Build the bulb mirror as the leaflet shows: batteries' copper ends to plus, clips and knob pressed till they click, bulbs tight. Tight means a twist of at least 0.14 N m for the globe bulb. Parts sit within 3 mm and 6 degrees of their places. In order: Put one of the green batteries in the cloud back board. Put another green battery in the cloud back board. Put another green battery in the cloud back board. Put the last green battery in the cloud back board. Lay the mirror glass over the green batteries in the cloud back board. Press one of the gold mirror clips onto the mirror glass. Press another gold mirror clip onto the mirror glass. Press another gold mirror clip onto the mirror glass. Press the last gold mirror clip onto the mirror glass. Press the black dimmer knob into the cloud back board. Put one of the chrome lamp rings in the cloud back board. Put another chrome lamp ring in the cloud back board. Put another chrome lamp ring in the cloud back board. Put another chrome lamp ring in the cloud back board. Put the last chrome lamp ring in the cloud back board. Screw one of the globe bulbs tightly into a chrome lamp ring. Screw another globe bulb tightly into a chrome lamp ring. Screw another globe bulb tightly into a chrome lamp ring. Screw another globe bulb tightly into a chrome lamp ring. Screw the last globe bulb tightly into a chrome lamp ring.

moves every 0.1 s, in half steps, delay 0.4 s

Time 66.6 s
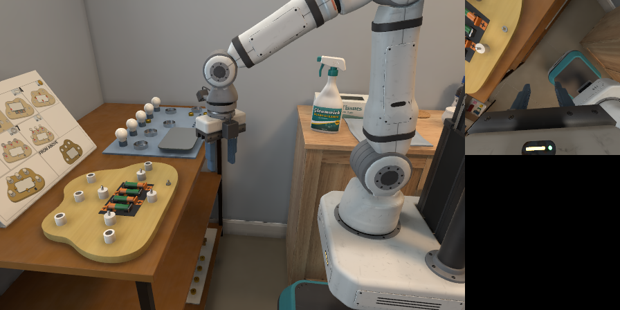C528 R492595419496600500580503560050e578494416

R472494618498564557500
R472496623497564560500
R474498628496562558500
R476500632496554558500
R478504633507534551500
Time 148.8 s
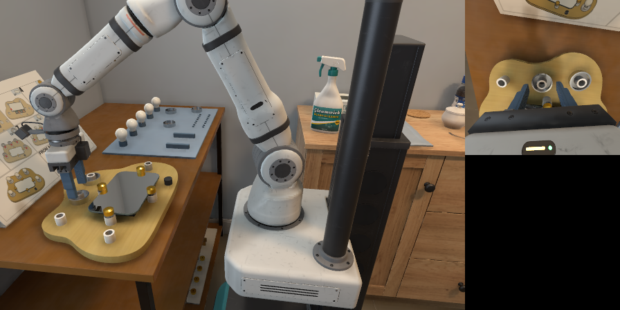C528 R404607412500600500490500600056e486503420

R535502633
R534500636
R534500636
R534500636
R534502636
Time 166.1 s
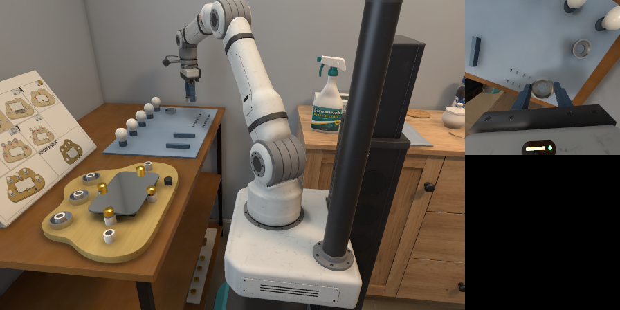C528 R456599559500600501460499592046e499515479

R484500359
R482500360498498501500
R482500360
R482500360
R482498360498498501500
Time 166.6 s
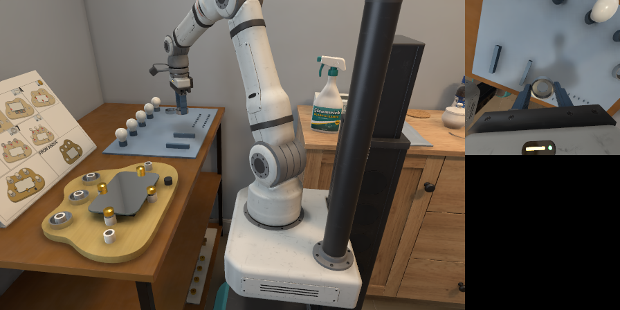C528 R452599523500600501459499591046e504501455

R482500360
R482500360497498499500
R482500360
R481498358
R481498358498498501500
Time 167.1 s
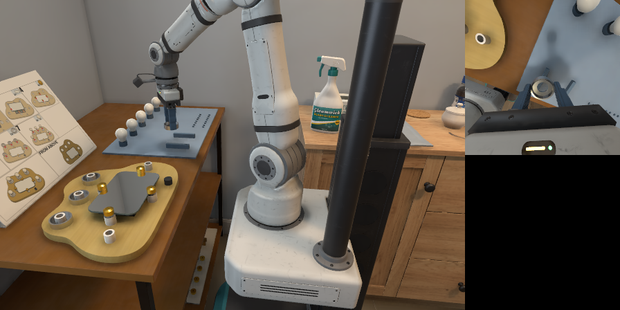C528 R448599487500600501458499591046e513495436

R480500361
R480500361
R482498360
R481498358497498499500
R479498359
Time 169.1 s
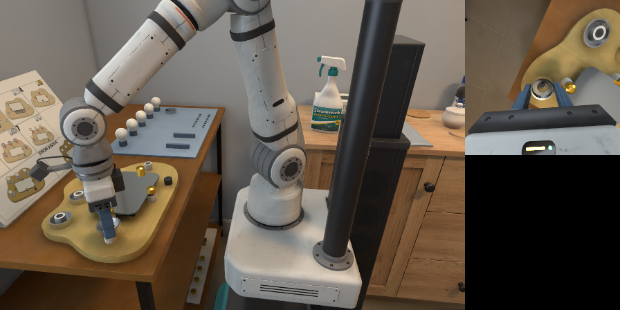C528 R435609375500600500454500589046e504497411

R502510499
R500514500
R500520500
R500522500
R500530500
R500532500
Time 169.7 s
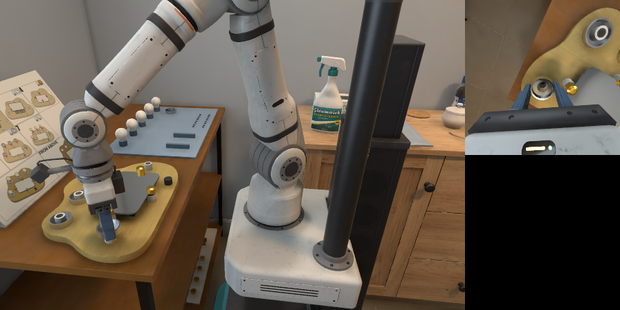C528 R436610375500600500454500589046e504497411

R498528501
R500518500498500496490
R502516499499500498490
R502516499501500497490
hold
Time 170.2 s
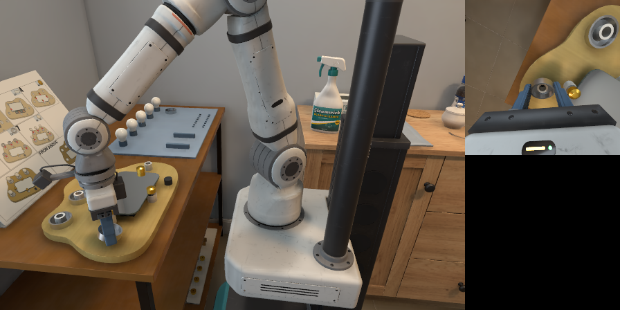C528 R435613375499600500454499589046e502498410

hold
hold
R503504501
R503496501
R503492501501500497500
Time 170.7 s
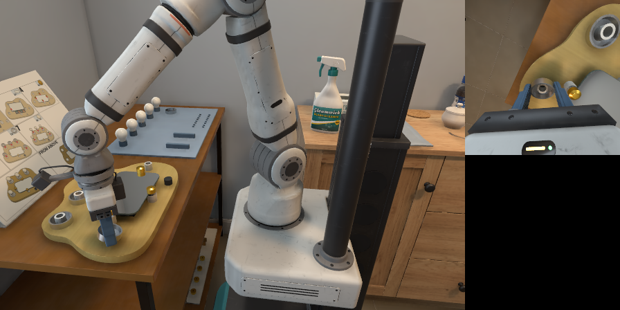C528 R435613375500600500454500589046e501498410

R503492501502500495500
R500492500504500494500
R500494500503500492500
R500496500503500492500
R500498500503500492500
R500498500503500492500
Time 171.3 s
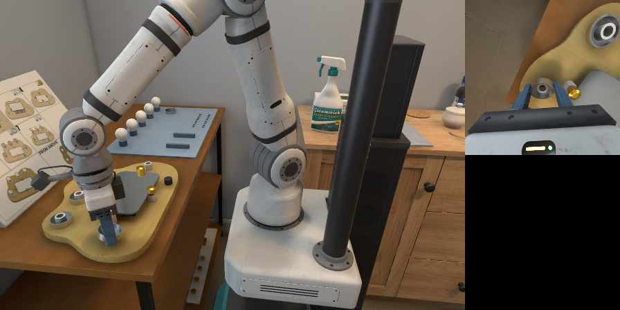C528 R436613375502600501454500589046e501498409

R500500500503500492500
R500498500503500492500
R500498500504500494500
R500498500506500493500
R502498499505498491500
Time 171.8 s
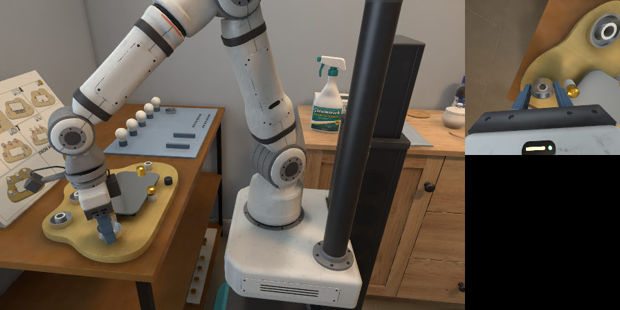C528 R436612375509600504454500589046e498499408

R500498500503498492500
R500498500503500492500
R501498502503502492500
R500498500503500492500
R500498500503500492500
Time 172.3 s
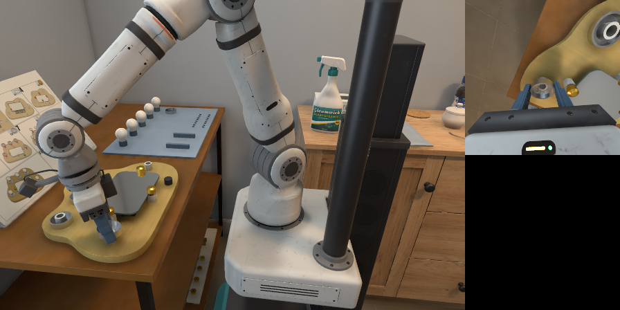C528 R436611375515598508454500589046e495501406

R500498500504500494500
R500498500504500494500
R500498500503500492500
R502498499505500491500
R500498500505500491500
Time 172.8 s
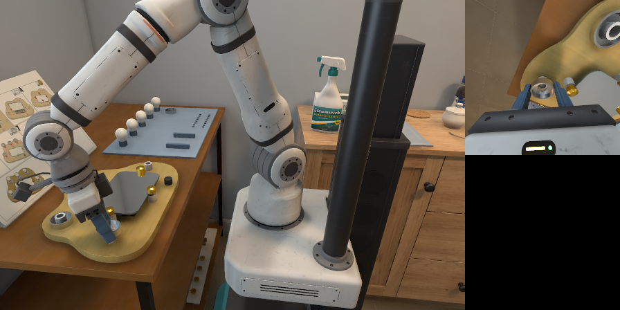C528 R436611375522597511454500589046e492502405

R502496499503500492500
R501498502503500492500
R501498502503500492500
R500498500503500492500
R500498500503500492500
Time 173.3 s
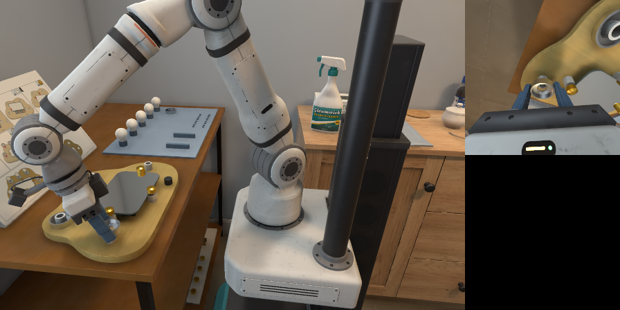C528 R436610375528595515454500589046e489504403

R500496500504500494500
R500496500504500494500
R500496500504500494500
R500500500502500495500
hold
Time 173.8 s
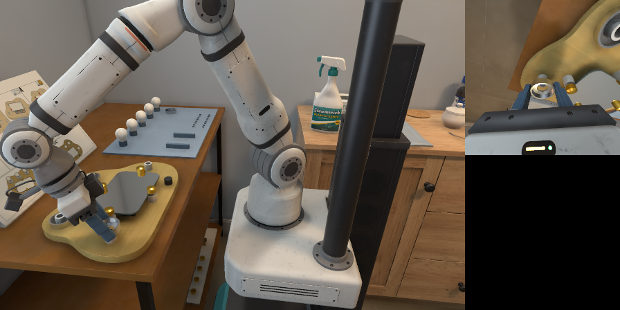C528 R436610375535592517454500589046e486505402

hold
hold
R500500500499500503500
hold
R500500500500500504500
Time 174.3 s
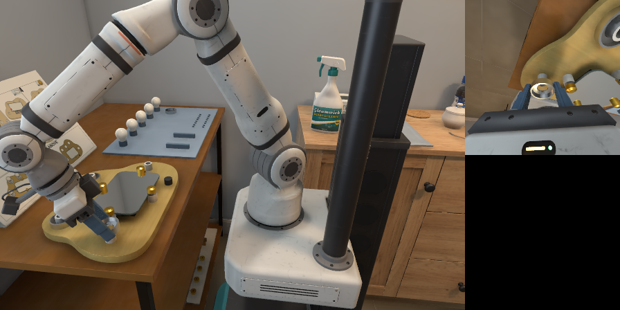C528 R436610375538590520454500589046e484507401

R500500500498500505500
hold
R501500502497500503500
R500502500
R500502500498500505500
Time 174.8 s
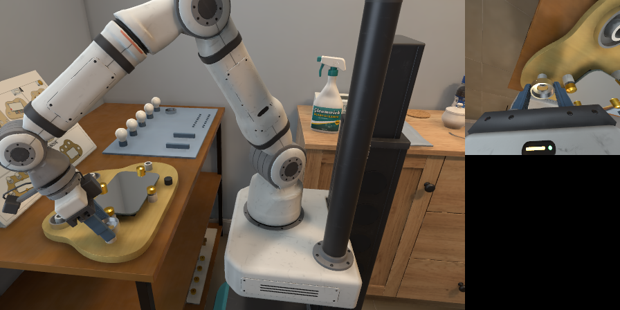C528 R436610375536591519454500589046e485506401

hold
R500500500498500505500
hold
R501502502497500503500
R501506502
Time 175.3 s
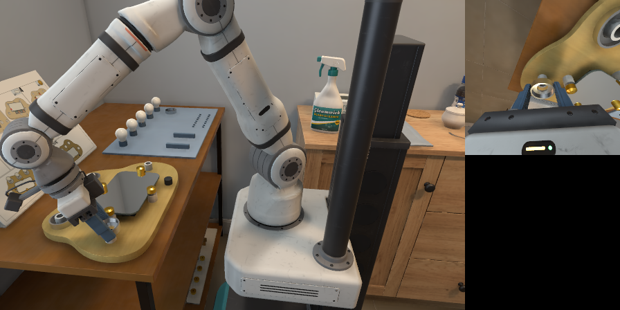C528 R436610375533593517454500589046e486505402

R500508500
R499512498
R500516500501500502500
R501518502
R500516500
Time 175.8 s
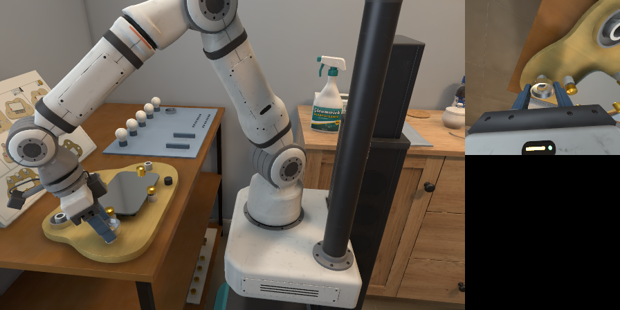C528 R436611376531594516454500589046e488504403

R500510500
hold
R502500499
hold
R500500500
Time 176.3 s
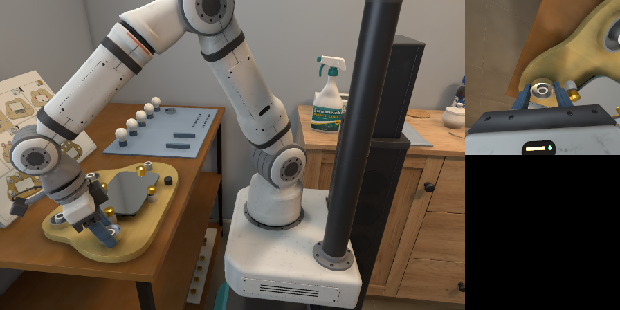C528 R436615375530594516454500589046e486505402

R500500500500500500510
R500498500
R500498500
hold
hold
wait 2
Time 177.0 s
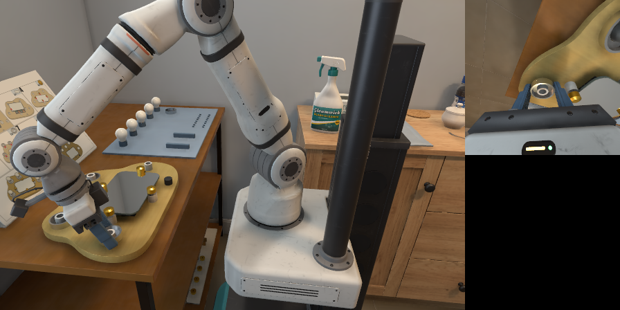C528 R436615375530594516454500589049e486506402

hold
R500478500
R501454502
R500428515500498500500
R500420537498494501504
R500442576499490503500
R500474613497486503500
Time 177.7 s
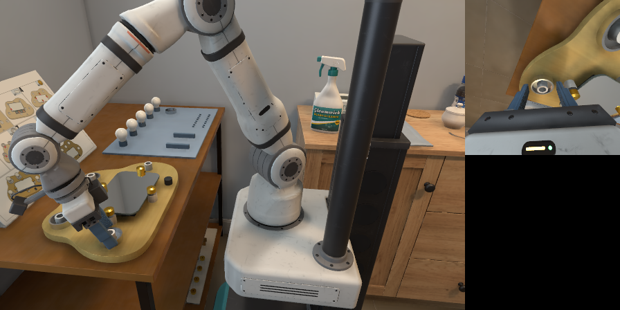C528 R436612375530594516454500589056e487505402

R498498633497484503500
R499502635498484505500
R501500634498484505500
R499500635498484505500
R498502638498484505500
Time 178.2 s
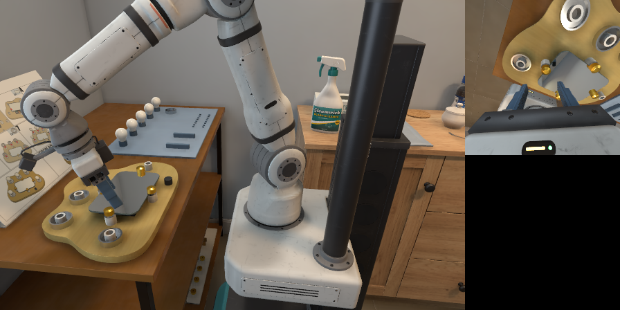C528 R435599393527595516448501585060e496500411

R499502635500482504500
R497500636500482504500
R497500636498484505500
R497502636498484505500
R499502635498484505500
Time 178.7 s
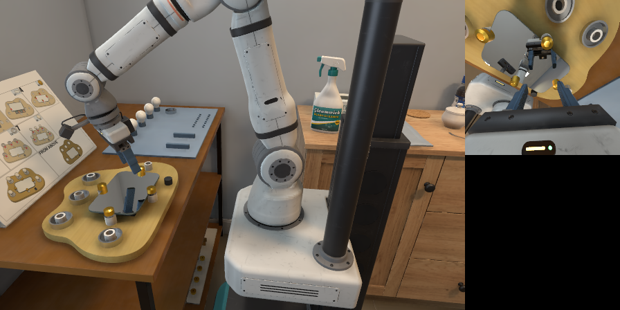C528 R435599427521596516436501577060e503497422

R497500636500482504500
R497500636499482503500
R497500636497484503500
R497502636497484503500
R495500637498484505500
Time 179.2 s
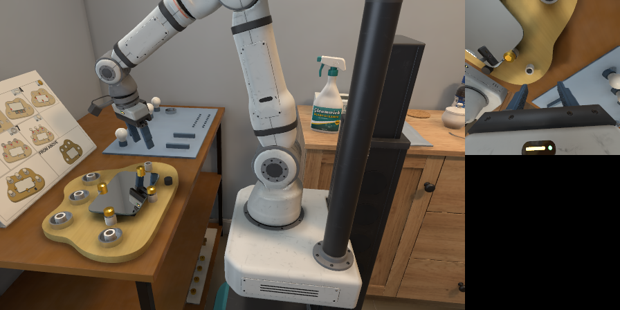C528 R434600462515597516426501567060e504496430

R495500637498482505500
R496500639497482503500
R498502638497484503500
R497502636497484503500
R497500636497484503500
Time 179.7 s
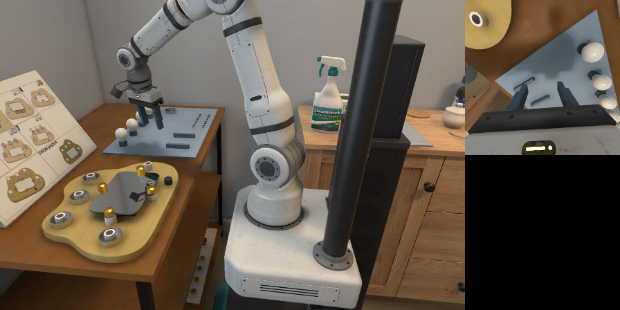C528 R433599496510598514417501556060e499499441

R495500637497484503500
R496502639497484503500
R497502636497482503500
R498500638497482503500
R497500636497484503500
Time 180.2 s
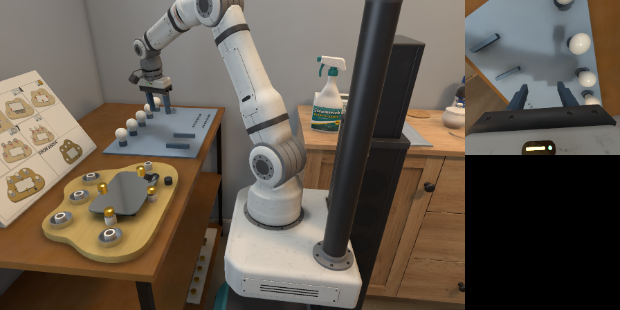C528 R433599530506599512410501543060e492507459

R498502633496484502500
R497510621496486502500
R497520599498488501500
R499532559
R499536522
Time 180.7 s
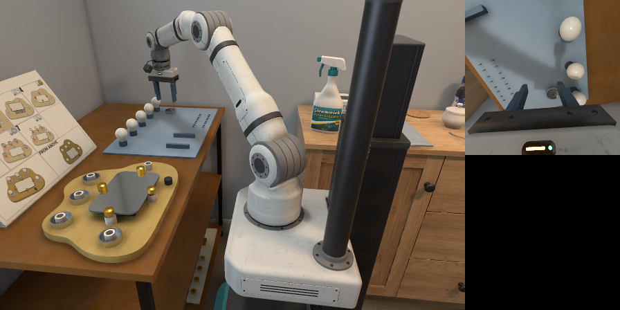C528 R432599564503600508405500530060e485524482

R499524503501500502500
hold
hold
hold
hold
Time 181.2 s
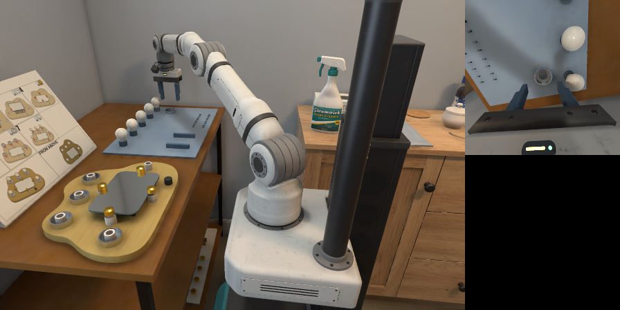C528 R432606581502600507403501524060e481546498

R498516501
R497532499
R497548499
R498548501
R500540500
R500528500
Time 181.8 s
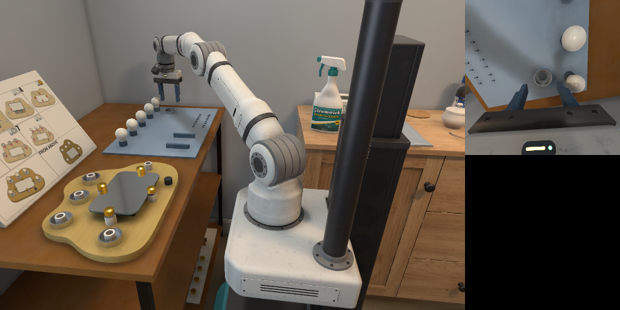C528 R432607581501600507403500523060e481546499

R500512500
hold
hold
R500500500500500500460
R500500500500500500460
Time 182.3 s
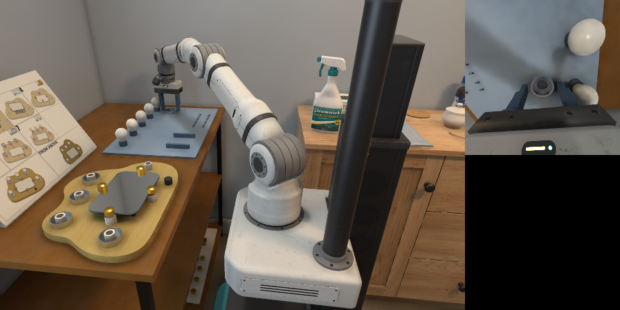C528 R431617581502600506403500523060e480548499

R500500500500500500460
R500500500500500500460
R500500500500500500490
R500500500500500500490
R500500500500500500490
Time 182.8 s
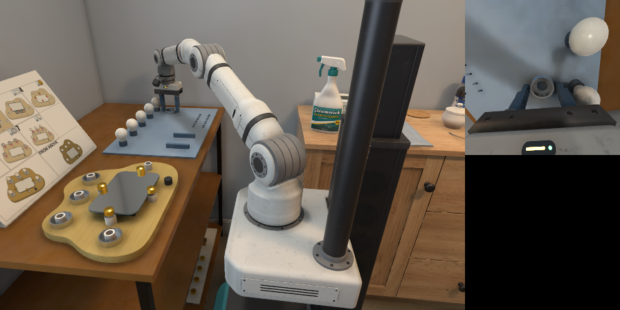C528 R431618581502600506403500523050e480548499

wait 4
R502478499
R502452499
R500418496
R500406485
R502424447
R504452407
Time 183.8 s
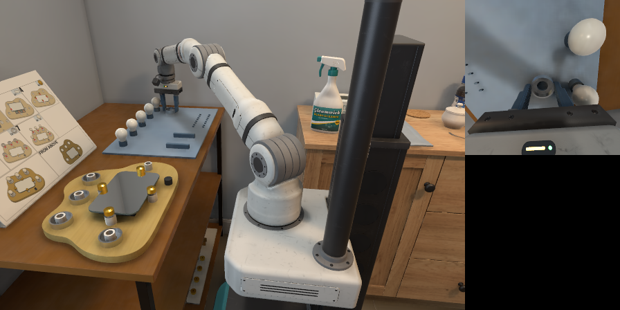C528 R431616581502600506403500523047e480548499

R507478378
R507490367500502500500
R508498364
R507500362
R505502363
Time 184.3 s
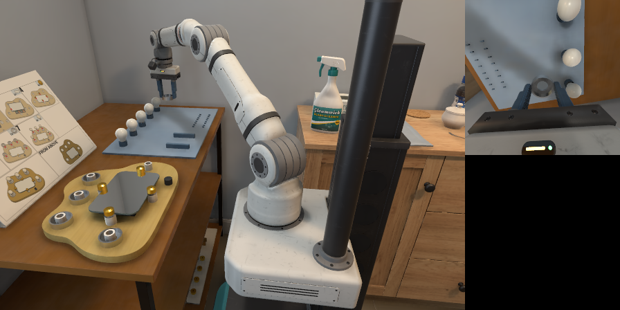C528 R432599568501600507403500523047e483534490

R505500363499502498500
R505500363
R505500363497502499500
R506500365
R506500365
